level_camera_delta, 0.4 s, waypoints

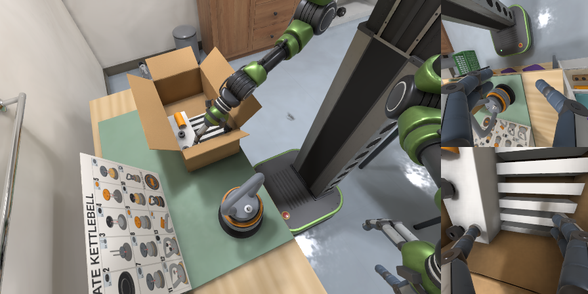R -67 661 477, -22 97 -13, 84 26 48, 122, tips 0 -71 145, 12 68 146, -12 68 146. L 308 512 71, -3 90 43, 6 43 -90, 70, tips 0 44 145, 12 -43 147, -12 -43 147. Base. Camera 776, -4 83 55, 100 5 0

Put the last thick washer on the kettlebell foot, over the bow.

R487501529501513498496t500504502i500500500m500500500 L500500500500500500501t500500500i500500500m500500500 B500500500
